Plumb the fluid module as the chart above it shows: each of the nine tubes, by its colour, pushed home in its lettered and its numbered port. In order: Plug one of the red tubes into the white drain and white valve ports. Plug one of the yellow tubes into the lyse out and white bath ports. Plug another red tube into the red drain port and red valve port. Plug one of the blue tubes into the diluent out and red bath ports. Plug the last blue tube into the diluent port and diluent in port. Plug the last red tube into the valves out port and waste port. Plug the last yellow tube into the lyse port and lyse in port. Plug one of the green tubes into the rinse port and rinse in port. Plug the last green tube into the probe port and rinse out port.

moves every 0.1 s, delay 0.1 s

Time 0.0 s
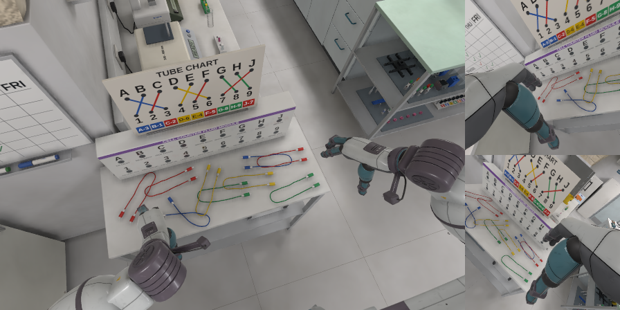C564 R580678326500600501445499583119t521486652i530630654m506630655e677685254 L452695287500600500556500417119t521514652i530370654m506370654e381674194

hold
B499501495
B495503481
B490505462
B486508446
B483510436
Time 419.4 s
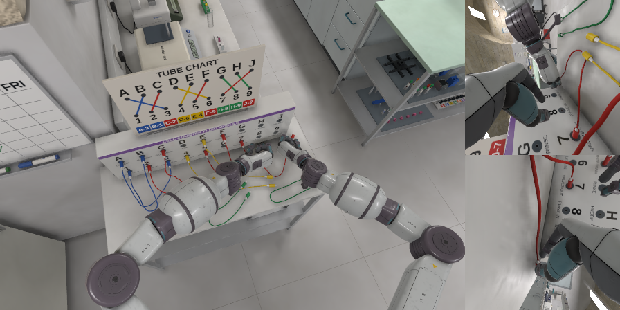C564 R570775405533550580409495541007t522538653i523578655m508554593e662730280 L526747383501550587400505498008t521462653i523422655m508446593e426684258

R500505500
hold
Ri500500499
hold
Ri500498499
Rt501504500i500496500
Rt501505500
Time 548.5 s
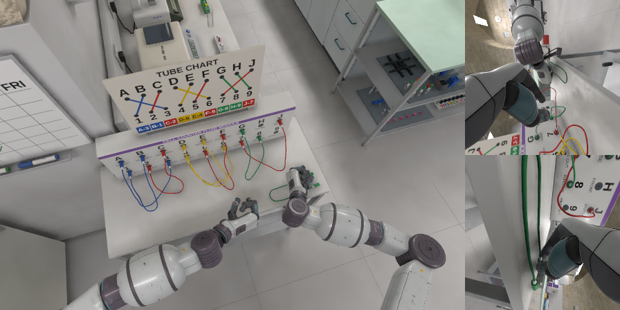C564 R585777362576550542455494589000t521545653i524573656m509554584e661751276 L509747325500550587400505497007t521462653i523422655m508446593e383714226

R499468499500498500500m500500496 L502479496498499498500t500506500i499494500
R496451499504492499500t502511497i502486496m500501497 L503474500493495495500
R492445497507486497500t501507498i501490497e515476493 L503474506488491491500
R491442497510482496500t501505498i501492497m500501500 L503477513483488488500
R489443497511480495500t501508498i501491497 L503479517481487486500e513482513
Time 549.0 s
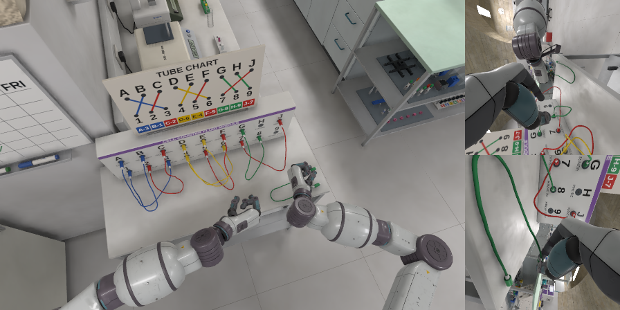C564 R583760361573546551446491584000t521544653i524572656m509555579e664745275 L510738325499557582401511490016t521468653i523416655m508446593e384708227

R489444497511479495500t502510497i502491497 L502480519480486486500
R489444497511478495500t502512497i502490497e526479477 L502481519481486486500
R490443497511478496500t502513496i502488496e524478476 L501482519481485485500
R490443497511479496500t502514496i502487496m500500499e522479477 L500486520481485485500
R491443499511480496500e520482478 L499490521481486486500
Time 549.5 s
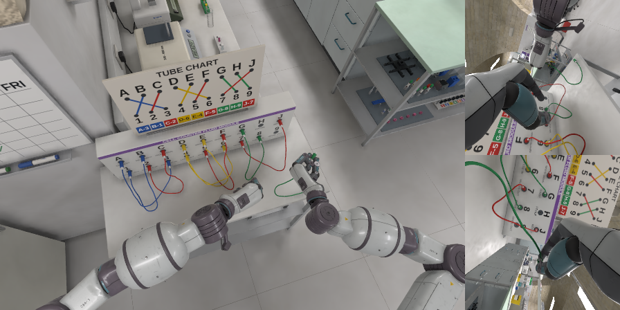C564 R576727361549526583417483554000t521543653i525571656m509556579e677733264 L511728333500584554414528457016t521468653i523416655m508446593e392700235

R491443500511481496500t502513497 L499491522481487486500
R492443500510482496500t502513496 L498495523481486486500
R492443500509482497500 L498497524481486486500
R492442501509482497500 L499498524482486486500
R492442501509483497500 L501499523483487487500
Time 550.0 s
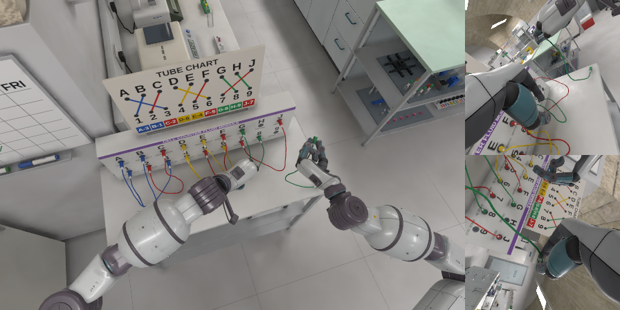C564 R570700361524510596405483526000t521544653i525572656m509556578e682727258 L511726342512596527433528431016t521468653i523416655m508446593e398700241

R492442501508484497500e502483497 L505501521484488488500e516501514
R492442501508485497500 L510501520485489488500
R492441501508486497500 L517501518486489489500
R492442502507487497500 L522503517487490491500
R491442502506489498500 L528503515489491492500
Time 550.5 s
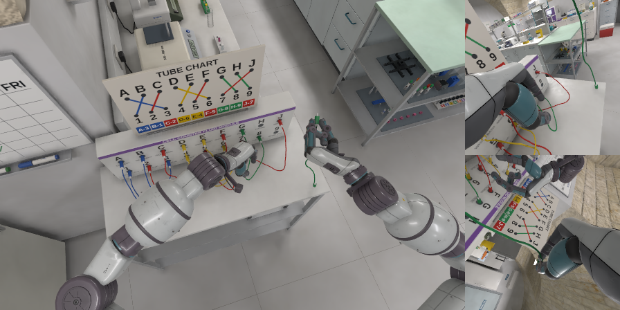C564 R565670361498495600401487497000t521544653i525572656m509556578e682719258 L516726352530595503454517413016t521468653i523416655m508446593e406702250

R491442502506490498500 L533504514490492492500
R490442501506490498500t502510497i501489496 L535505513490492492500
R491444501505490498500e485477514 L535505512491493493500e526497518
R492450501505491498500t502511497i501488496 L531504511492494494500e523496515
R494460500504493499500t502512496 L524502508494495495500e518498511
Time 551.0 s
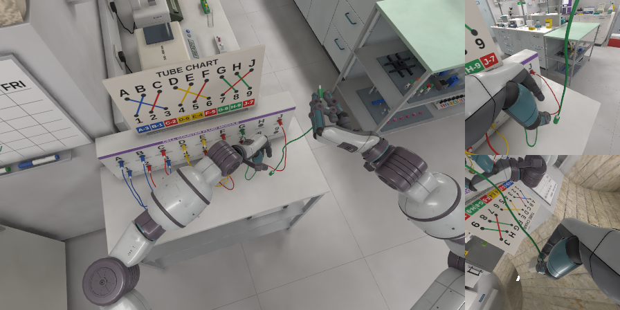C564 R559641362479486597403492478000t521543653i524572656m509556578e675709266 L533728358544589489469504405016t521468653i523416655m508446593e420703260

R496479500 L513502504
R498494501501499500500
Rt502510497i502489497
Rt501507498i501493498
Rm500500501
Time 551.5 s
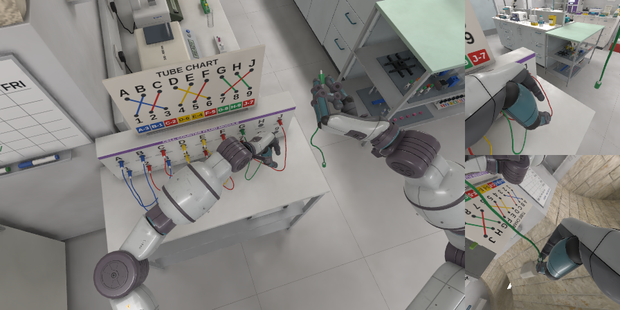C564 R557630362473483595404494472000t521544653i524572656m509556578e671705269 L539728360548587487473500404016t521468653i523416655m508446593e425702263

Rm500500502
R501501500m500499503
hold
hold
hold
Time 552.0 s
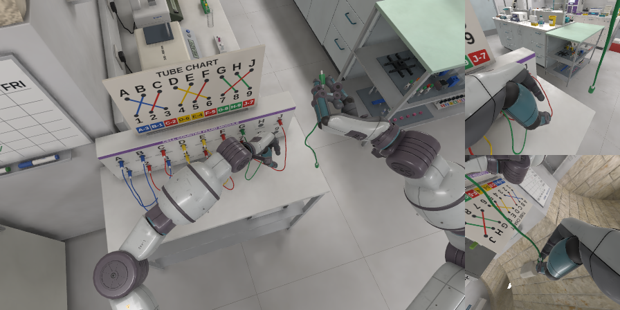C564 R558630362473483595404494472000t521544653i524572656m509555581e672705269 L539728360548587487473500404016t521468653i523416655m508446593e425702263

hold
hold
hold
hold
L502500500
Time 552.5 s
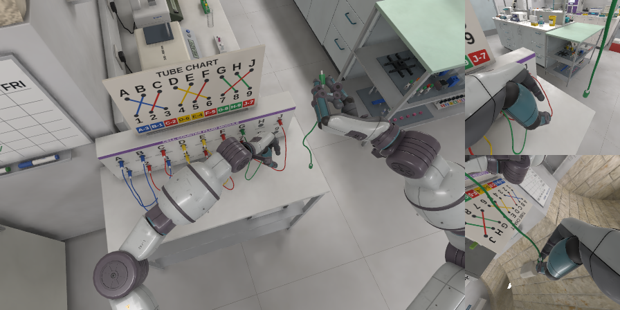C564 R558630362473483595404494472000t521544653i524572656m509555581e672705269 L539728360548587487473500404016t521468653i523416655m508446593e425702263

L515500496
L529501492
L536501490500500500500e517491507
L532501492
L518500495
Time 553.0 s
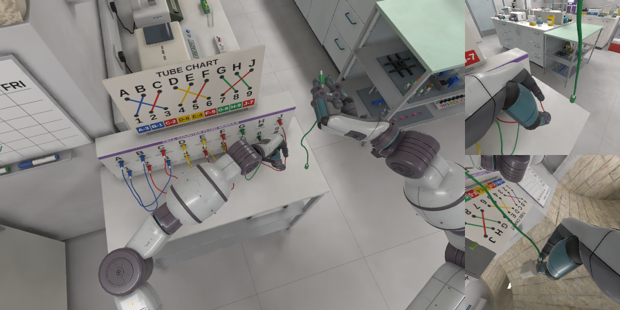C564 R558630362473483595404494472000t521544653i524572656m509555581e672705269 L548728358548587486473500404016t521468653i523416655m508446593e429701265

L506500498
hold
hold
hold
hold
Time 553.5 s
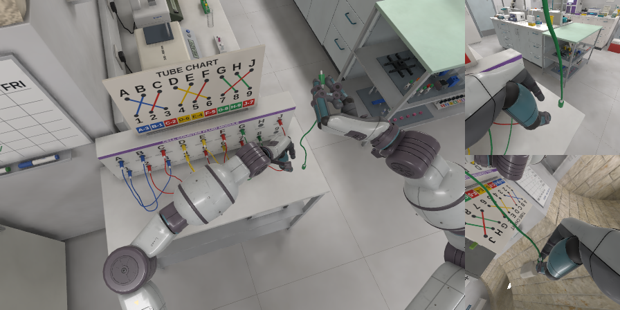C564 R557630362473483595404494472000t521544653i524572656m509555581e671705269 L553728357548587487473500404016t521468653i523416655m508446593e432699266

hold
L502504499502500495500
L503508498504499491500
L504510497505499490500
L504508497505500491500
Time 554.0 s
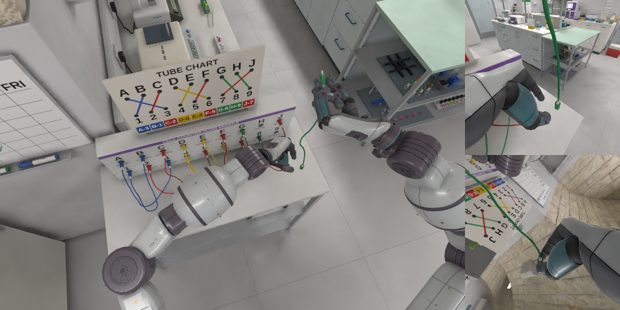C564 R558630362473483595404494472000t521544653i524572656m509555581e671706269 L554730356555583490474506404016t521468653i523416655m508446593e428704265

L503505498503500494500
hold
hold
hold
hold
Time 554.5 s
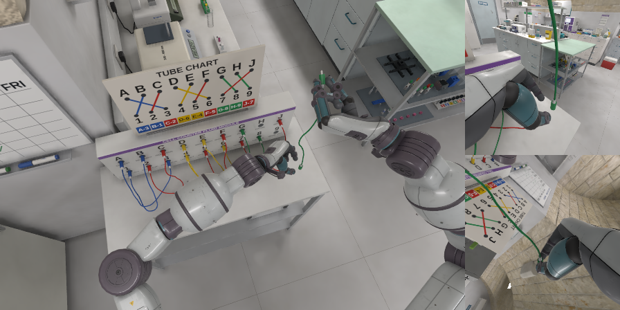C564 R558630362473483595404494472000t521544653i524572656m509555581e671705269 L556732356560580493475511404016t521468653i523416655m508446593e426708264

L501499502496500505500
L503498504491501511500
L505497504489501513500e531474510
L504498504491501512500e527478508
L502498502495500508500
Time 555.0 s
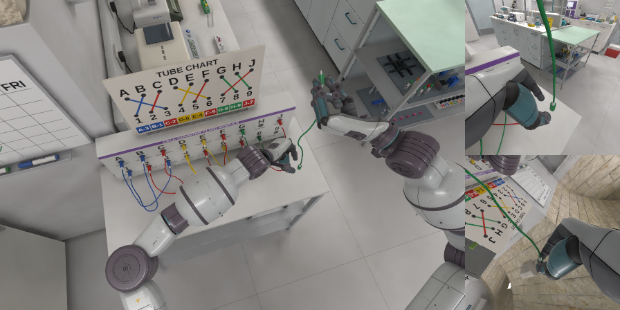C564 R558630362473483595404494472000t521544653i524572656m509555581e672705269 L556731357549585483473496404016t521468653i523416655m508446593e435700267

hold
hold
hold
hold
hold
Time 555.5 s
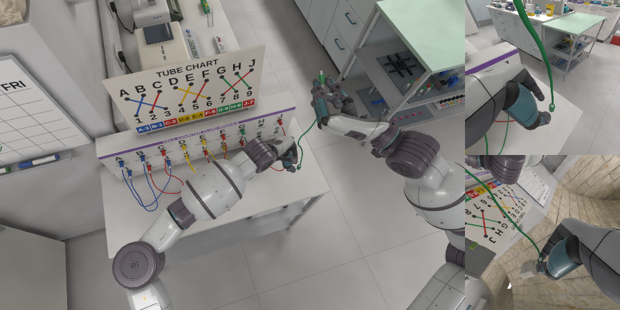C564 R557630362473483595404494472000t521544653i524572656m509555581e672705269 L556731357545587481474492404016t521468653i523416655m508446593e437699268

hold
L500499500
hold
hold
hold
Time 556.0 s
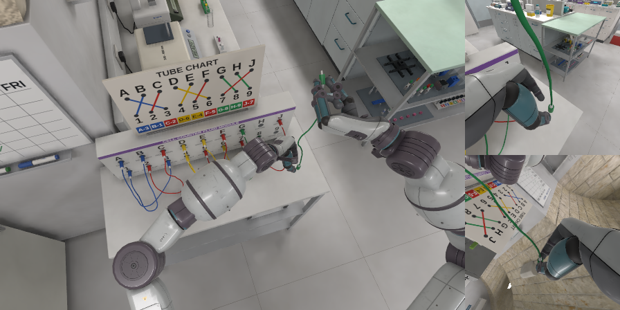C564 R558630362473483595404494472000t521544653i524572656m509555581e672705269 L556731357545587481474492404016t521468653i523416655m508446593e437698268

L506503495503500497500t500495500i500504500
L510505491506500494500t501494500i501506500
L508505491505500494500t500494500i501506500
Lt500495500i501506500
Lt500496500i501506500
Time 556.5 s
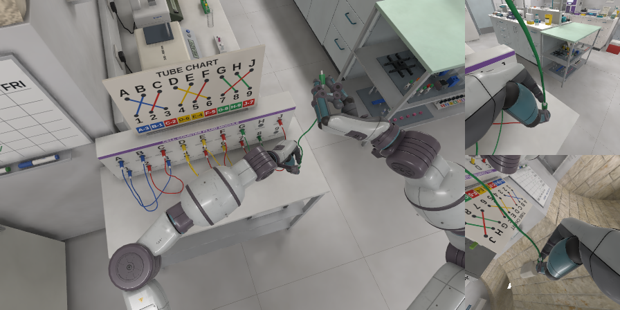C564 R558630362473483595404494472000t521544653i524572656m509555581e672705269 L559732354550585486473500404007t521461653i524423655m508446593e434701267

Lt500496500i501506500
Lt500496500i501506500
Lt500498500i500504500
Lt500497499i500504499m500500499
Lt501492498i501508497m500500496
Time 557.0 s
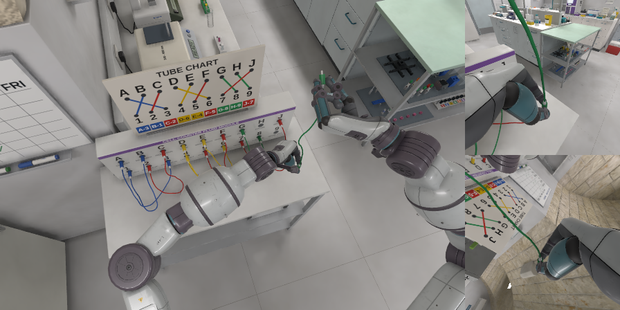C564 R558630362473483595404494472000t521544653i524572656m509555581e672705269 L559732354550585486473499404002t521459654i524428656m508446593e434701267

Lt501489497i502510496
Lm500500496
Lt501488497i502511497m500500496
Lm500500496
Lm500500496
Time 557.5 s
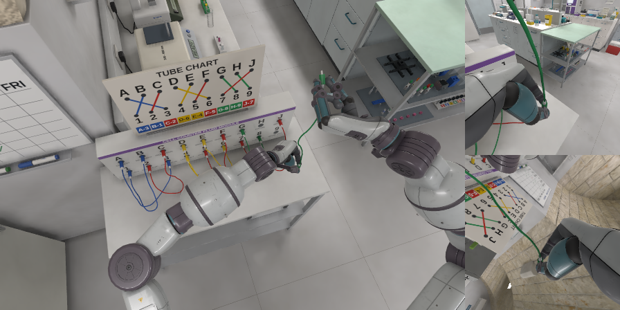C564 R558630362473483595404494472000t521544653i524572656m509555581e672705269 L559732354550585486473499404000t521457653i525428655m508446587e434701267

L499500500
Li501512496m500500496
hold
Lm500500496
hold
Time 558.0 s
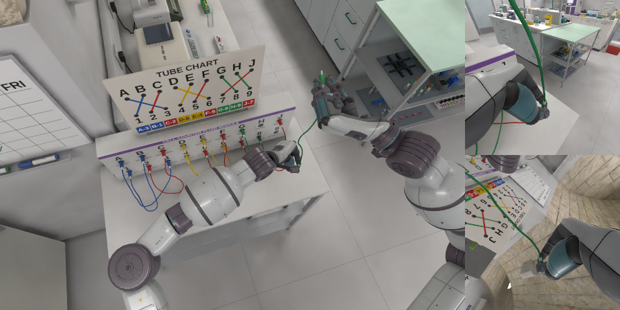C564 R558630362473483595404494472000t521544653i524572656m509555581e672705269 L559732354550585486473499404000t521457653i524428655m508446581e433701267

Lt501494498i501506498m500500499
Lt500499500i500500501m500500502
Lt500501500i500499500
hold
Lt500501500i500500499
